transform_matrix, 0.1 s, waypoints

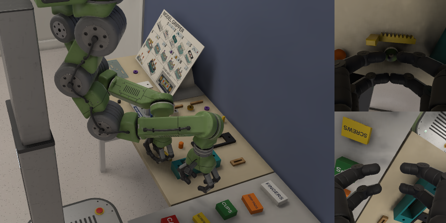R 342 -369 85, 0 0 -100, -51 86 0, 28, tips 18 -21 131, 18 22 131, -18 22 131, -18 -22 131. L 305 -142 10, 0 0 -100, 26 -97 0, 15, tips 19 16 131, 18 -15 131, -18 -8 128, -18 7 128. Base. Camera -191 -1096 1050, 38 70 -60, 90 -43 8
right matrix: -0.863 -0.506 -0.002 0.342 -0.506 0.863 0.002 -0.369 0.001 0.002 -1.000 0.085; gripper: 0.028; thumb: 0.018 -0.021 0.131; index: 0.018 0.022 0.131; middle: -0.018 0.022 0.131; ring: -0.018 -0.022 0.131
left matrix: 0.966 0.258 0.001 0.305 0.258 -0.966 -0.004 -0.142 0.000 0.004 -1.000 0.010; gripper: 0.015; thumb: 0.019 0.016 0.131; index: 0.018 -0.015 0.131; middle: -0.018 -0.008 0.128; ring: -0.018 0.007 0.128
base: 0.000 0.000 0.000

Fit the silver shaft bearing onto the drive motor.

right matrix: -0.863 -0.506 -0.002 0.341 -0.506 0.863 0.002 -0.369 0.001 0.002 -1.000 0.085; gripper: 0.026; thumb: 0.018 -0.022 0.130; index: 0.018 0.022 0.130; middle: -0.018 0.021 0.131
left matrix: 0.965 0.263 0.000 0.304 0.263 -0.965 -0.004 -0.125 -0.001 0.004 -1.000 0.046; gripper: 0.000; thumb: 0.019 0.008 0.128; index: 0.018 -0.004 0.126; middle: -0.018 -0.005 0.127; ring: -0.018 0.004 0.127
